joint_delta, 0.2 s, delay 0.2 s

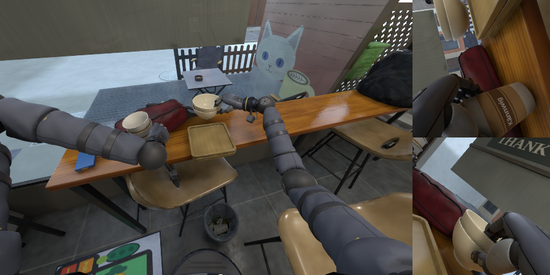R joints 50 12 -16 66 81 -62 -58, 708 -54 1108, 33 55 -77, 33 69 64, 2, tips 17 39 124, 20 58 125, 4 54 125, -12 55 121, -27 64 109. L joints 109 37 -126 131 27 -93 54, 519 222 1093, 42 74 -53, -87 50 1, 76, tips 15 0 124, 21 -91 126, 4 -92 126, -13 -92 121, -27 -90 109. Torso joints 781. Base. Head 0 45. Camera 134 0 1494, 71 0 -71, 0 -100 0

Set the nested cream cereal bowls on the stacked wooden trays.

R349551478867248569854498t499529486i500481492m501492496r500497498l501498499 L500501499503498498502485t499486501i500506500m499503500r500502500l500500500 B500500500
